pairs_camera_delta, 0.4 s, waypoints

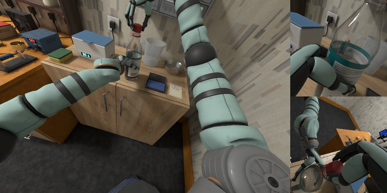R -29 -265 371, -21 64 74, -93 10 -35, 27, tips 13 18 104, 21 57 105, 5 59 105. L -61 -166 494, 64 -4 77, 57 70 -44, 60, tips 13 -2 105, 17 -74 107, 4 -74 105. Camera 362, 21 -64 -74

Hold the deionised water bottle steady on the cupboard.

R: position x=-2 y=+4 z=+5 rotation rx=+0.4 ry=+0.0 rz=+0.1 grip=-15 thumb thumb_x=+0 thumb_y=+15 thumb_z=-3 index index_x=-1 index_y=-6 index_z=-1 middle middle_x=+0 middle_y=-9 middle_z=-3 | L: position x=+0 y=+0 z=+0 rotation rx=+0.1 ry=+0.0 rz=+0.0 grip=-15 thumb thumb_x=+1 thumb_y=-35 thumb_z=-4 index index_x=-1 index_y=+16 index_z=+0 middle middle_x=-1 middle_y=+15 middle_z=-3
